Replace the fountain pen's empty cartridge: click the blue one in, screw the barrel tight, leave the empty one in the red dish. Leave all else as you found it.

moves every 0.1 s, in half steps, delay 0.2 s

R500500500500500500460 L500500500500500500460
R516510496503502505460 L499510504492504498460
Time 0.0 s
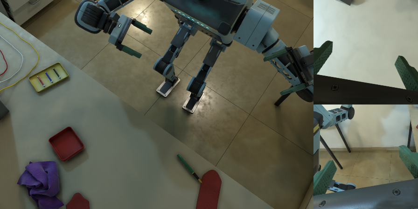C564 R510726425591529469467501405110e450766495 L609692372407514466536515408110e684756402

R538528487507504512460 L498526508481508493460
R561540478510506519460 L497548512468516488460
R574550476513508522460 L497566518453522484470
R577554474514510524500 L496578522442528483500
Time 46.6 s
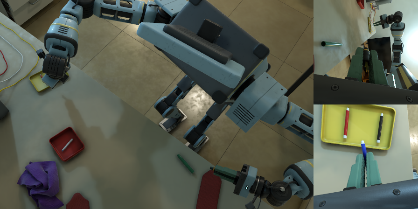C564 R427770405484595527539481590005e446722467 L574756313410517539501410543011e688741333

R590488440493440471500e502492469
R592490439491440471500
R590490438488438472500
R590492438488438474500
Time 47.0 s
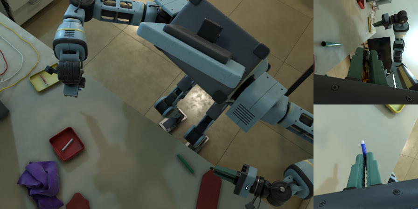C564 R445768393494598518496482598005e447720460 L574756313410517539501410543011e688741332

R592492439486438476500
R590492438483438479500
R590492438482438481500
R590492438480438482500e508506451
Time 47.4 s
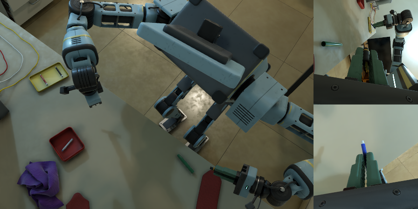C564 R465766380505600507448496585005e447722451 L574756313410517539501410543011e688741332

R590492440479438484500e510506453
R590492440477438486500e513508448
R590492438475438485500
R590492440474440489500
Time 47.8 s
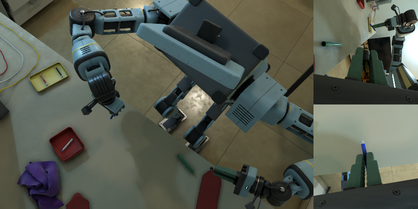C564 R488764365517598496412517544006e450723439 L574756313410517539501410543011e688741333

R590492440471440491500
R590492438469440492500
R590492438467440494500
R590492440466442495500
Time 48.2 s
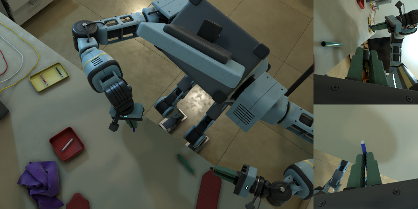C564 R506762353526596487404527502006e455727426 L574756313410517539501410543011e688741332

R592492439466442497500
R592492439463442499500
R591490441461444500500e541512446
R589490442458446502500e541510451
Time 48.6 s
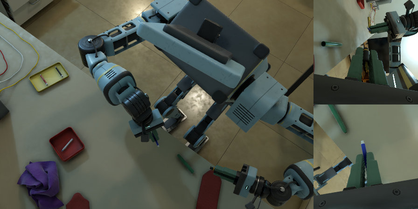C564 R526760339537590477415522453006e463732413 L574756313410517539501410543011e688741332

R589490442458446504500
R587492444459450506500
R579492448461456507500
R564492461468466504500
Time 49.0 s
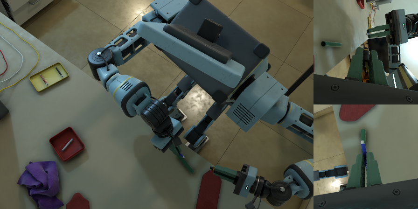C564 R548758325546582466445497416006e473734402 L574756313410517539501410543011e688741332

R548492473479478503500
R538494481489488501500
R531494485496496501500
R517496492
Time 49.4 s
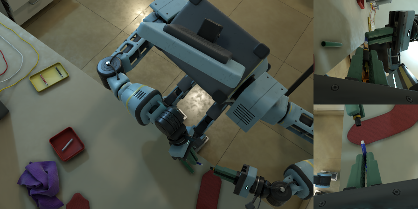C564 R558757320550578463458484410006e481735396 L573756313410517539501410543011e688741332

hold
hold
hold
R506500500499500498500
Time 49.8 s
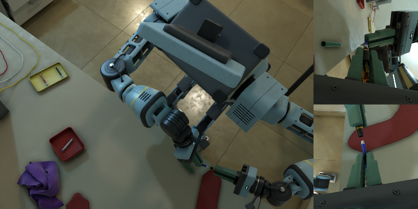C564 R560756319550578462459483411006e483735395 L574756313410517539501410543011e688741332

R514500495
R518500494499500498500
R518498492
R518496492 L498500501
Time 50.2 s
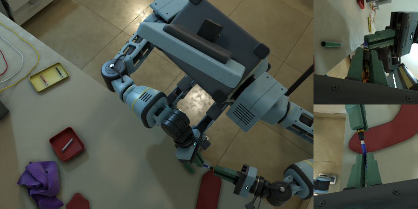C564 R563756318551577462458483411006e484735394 L574756313410517539501410543011e688741332

R518496492 L493500502
L485502509
L476504514
L471504517
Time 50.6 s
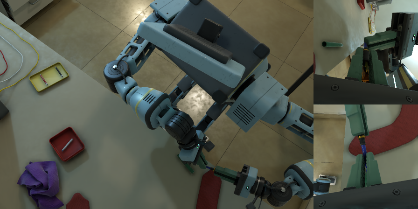C564 R564756317550578462458483411006e486734392 L573756313409518539501410543011e688741332

L471504517
R521496497
L480502515
L481502516
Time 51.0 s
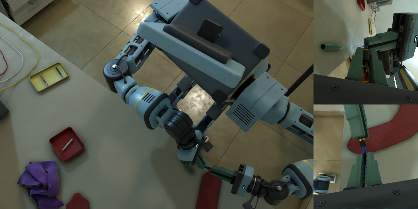C564 R562756317548579462458483411006e485734393 L571757313409518538501410543011e687741331

hold
L484502514
L494500509
L505498503
R515498500 L508498502
R501500504 L506498500
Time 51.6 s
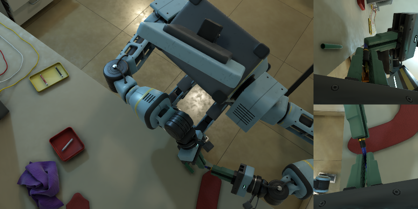C564 R564756317549578462458483411006e486734392 L572756313409518539501410543011e688741332

R495500503
hold
R496500501
hold
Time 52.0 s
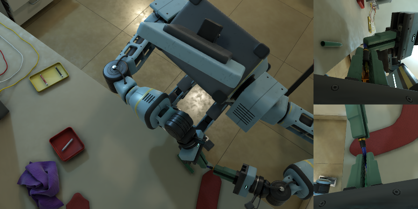C564 R565756317552576461458483411006e485735393 L573756313410518540501410543011e688741332

hold
R500500500
R502498499500500500518
R502498499
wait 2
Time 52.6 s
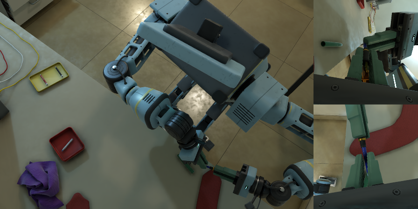C564 R565756317552576461458483411022e485735393 L573756313410517539501410543011e688741332

hold
hold
R474496514502502500511
R450496526504506501500
R452508527508514500500
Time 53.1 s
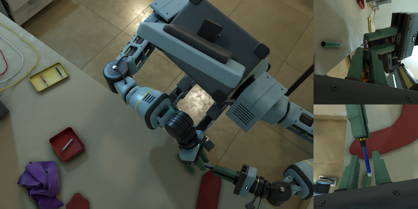C564 R563756318551577461458483411029e484735394 L574756313410517539501410543011e688741332

R470524521514524502500
R481538516518528503500
R486542515516530502500
R486546513516530502500
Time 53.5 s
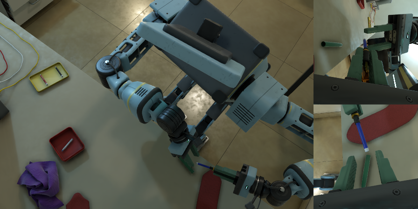C564 R555761323543581461442492419035e478735398 L574756313410517539501410543011e688741332

R488544514516530502500
R489540512514530502500
R489536512510526502500
R492520506506514501500
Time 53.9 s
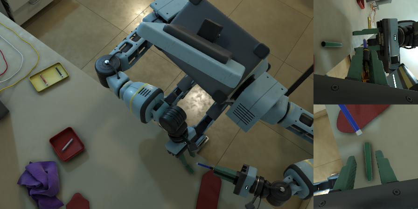C564 R552770326534585461426499432035e477736399 L573756313410517539501410543011e688741332

hold
hold
R500500500500500500500
R502504499500500500487
R511528490
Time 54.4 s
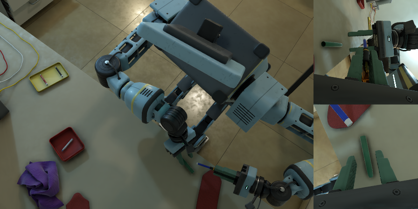C564 R551772326531587461422500437035e477736399 L573756313410517539501410543011e688741332

R519550482
R519550480
R515536483
R509526490
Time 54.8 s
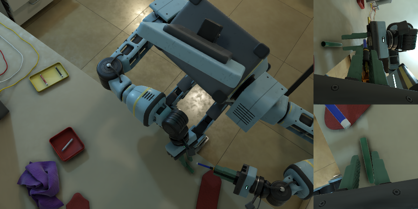C564 R554780324531587461422500437022e480740396 L573756313410517539501410543011e688741332

R504516493
R503508497
R502504499
hold
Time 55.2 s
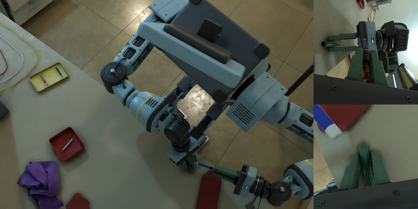C564 R555784322531587461422500437022e482742395 L573756313410517539501410543011e688741332

hold
R502504499500500500479
hold
R504504501500500498500
hold
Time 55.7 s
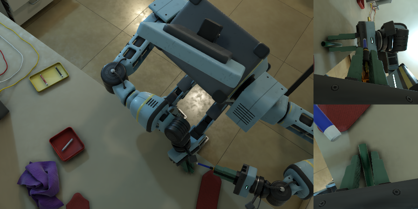C564 R555784321531587461422499437013e482742395 L573756313410517539501410543011e688741332

R504490501
R504464501500498498500e499474498
R496446501496490499500
R488448505492480498500
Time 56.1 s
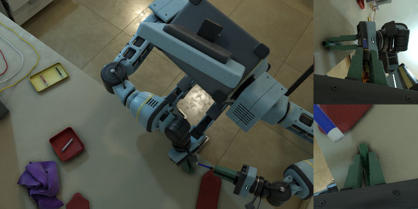C564 R556779321532586461423500436012e482740395 L574756313410517539501410543011e688741332

R482454508488472497500
R473458508484470496500 L500500500
R471458509484470496500
R470460511484468498500
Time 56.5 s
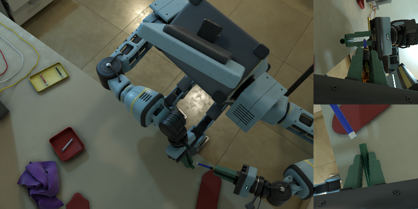C564 R552770323541582460436495424012e476738399 L573756313410517539501410543011e688741332

R477462509482470497500
R487464503482474497500
R503470497488480499500
R519484490
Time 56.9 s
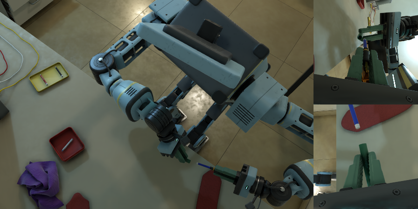C564 R547761325551576460454485412012e471740404 L573756313410517539501410543011e688741333

R521494491
R512500495
R502500499
hold
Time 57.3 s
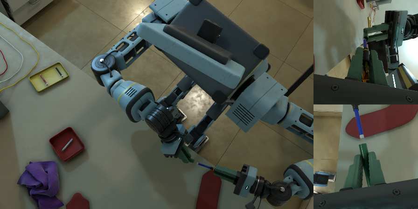C564 R550759323553576461458484411012e473739402 L574756313410517539501410543011e688741332

hold
R505500497
R512500493
R524496488
R535492484498500500500
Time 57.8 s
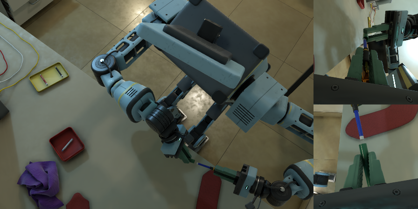C564 R551759323553575461458484411012e474739401 L573756313410517539501410543011e688741333

R542488482
R539490483
R530492487
R519494490
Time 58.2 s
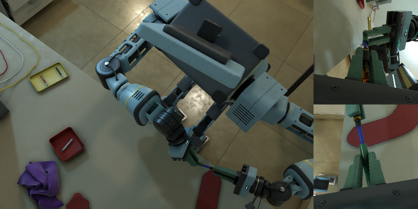C564 R559757319553575461458483411012e481737396 L574756313410517539501410543011e688741332

R509496496
hold
hold
R504500499
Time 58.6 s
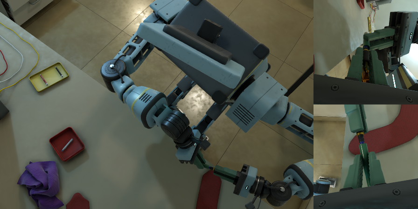C564 R563756318553575460458483411012e483736394 L574756313410517539501410543011e688741333

R507502498
R509500496
R511498497
R512498495
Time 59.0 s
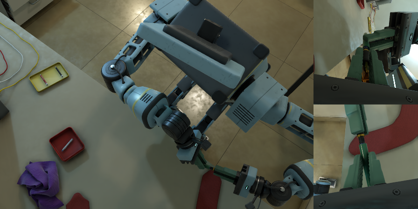C564 R564757317553575460458483411012e484736394 L574756313410517539501410543011e688741332

R510498494
R505498497
hold
hold
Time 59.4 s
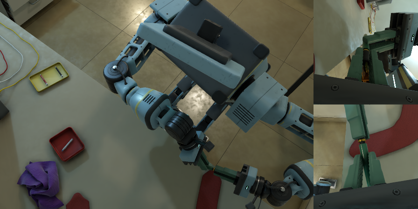C564 R566756316552575461458483411012e486735393 L574756313410517539501410543011e688741333

L498500501461508517500
L498500501421516534500
L500500502407518540500
L500502502402518543500
L498502501400520545500
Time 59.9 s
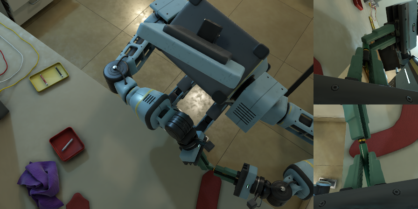C564 R566756316553575460457483411012e485735393 L574756313410518539518433572011e688746333

L498500501402520543500e494530500
L498500501402520543500
L498502501402520543500
L500502502402520543500
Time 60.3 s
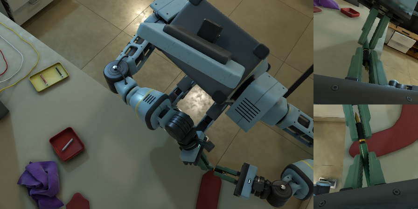C564 R566756316552576460457483411012e486735393 L574756313410518539541509591011e687754334

L500500502402518543500
L498500501402520545500
L498500501402520543500
L498500500402520543500
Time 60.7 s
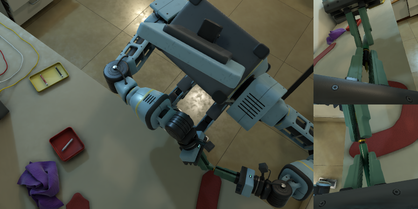C564 R566756316552575460457483411012e486735393 L574756313410518539537579550011e684764335

L498502501402520543500
L498502501402520545500
L500500502400520545500
L500500500400518543500
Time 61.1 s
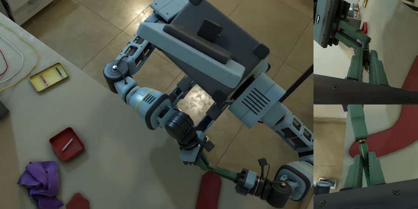C564 R566756316552575460457483411012e485735393 L574756313410517539504594467011e678776336

L498500501402518543500
L498500500402520543500
L498500500402520543500
L498502500402518543500
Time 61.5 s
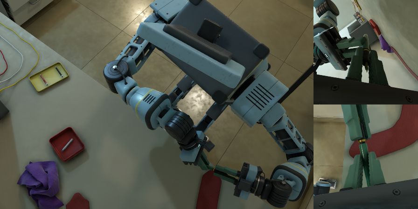C564 R566756316553575460457483411012e485735393 L574756313410518539471542414011e670787337

L498502501402518543500
L498500500402520543500
L498500500403518541500
L498500500400518543500
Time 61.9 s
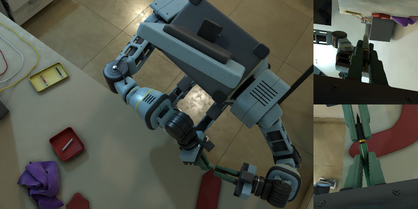C564 R566756316553575460457483411012e485735393 L573756313410517539457473414011e659797337

L500500500400518543500
L500502500402518543500
L498502500402518543500
L498500500403518541500
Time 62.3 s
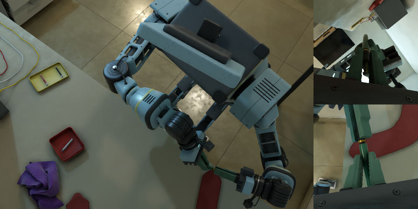C564 R566756316553575460458483411012e485735393 L573756313410517539468412466011e647804337

L498500500403518541500
L498502500403518541500
L500502500414516538500
L500500500447510524500
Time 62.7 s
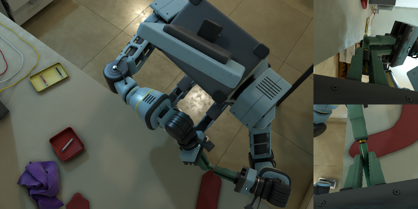C564 R566756316553575460458483411012e485735393 L573756313410518540499408539011e635808336

L500500500482502508500
R502500500
L498502500500500500500
hold
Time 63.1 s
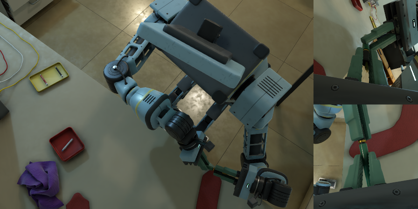C564 R566756316553575460458483411012e486735393 L573756313410518539515427566011e632809336

hold
L500500500500498500517
hold
hold
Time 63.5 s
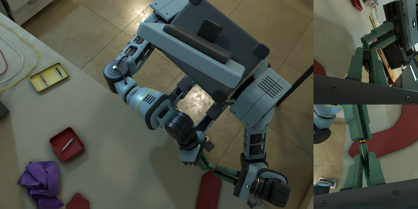C564 R566756316553575460457483411012e486735393 L573756313410518540515427567011e632809336

hold
L500500500507498498500
L500500500539492483500
L500500500574486467500
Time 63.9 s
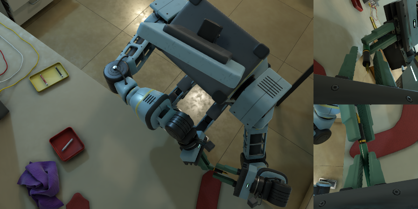C564 R566756316553575460458483411012e486735393 L573756313410517539514427566028e632809336

L500500500593484460500
L500500500597482459500
L500500500597480459500
L500500500598480457500
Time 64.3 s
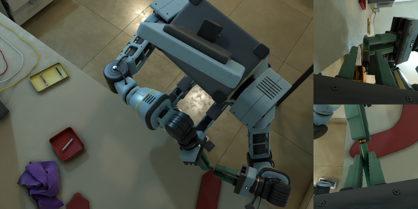C564 R566756316553575460458483411012e486735393 L573756313410518540488402516028e643806336

L500500500600482457500
L500500500600482457500
L502500500598482457500
L502500500598480457500
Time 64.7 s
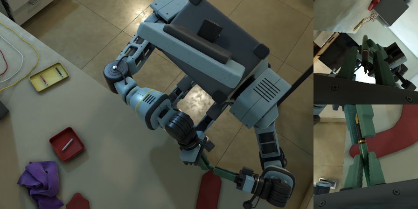C564 R566756316553575460458483411012e486735393 L573756313410518539460434437028e655800337

L500500500597480459500
L500500502600480457500
L500500500598482457500
L500500500598482457500
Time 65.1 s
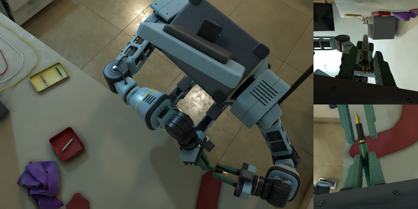C564 R566756316553575460458483411012e486735393 L573756313410517539460499408028e666791337

L500500500598480457500
L500500500598480457500
L500500500597482459500
L500500500598482457500
